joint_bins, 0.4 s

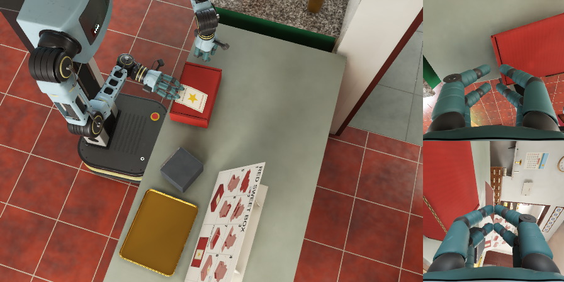R joints 10 17 -88 92 -67 -94 103, 361 -45 148, 96 -20 -20, 20 0 98, 0, tips 18 -6 131, 19 8 131, -19 6 131, -19 -7 131. L joints 52 39 -78 101 59 -83 133, 425 142 148, 0 1 -100, -30 -95 0, 14, tips 19 17 129, 19 -13 127, -19 -12 128, -19 12 128. Torso joints 884. Base. Camera 657 -760 1685, -8 34 -94, 97 23 0

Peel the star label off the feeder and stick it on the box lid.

127 103 130 100 127 129 130 0 128 128 128 128 128 128 128 127 127 128 128 128 127 116 130 114 126 128 139 68 128 128 128 128 128 128 128 128 128 128 128 128 128 128 128 128
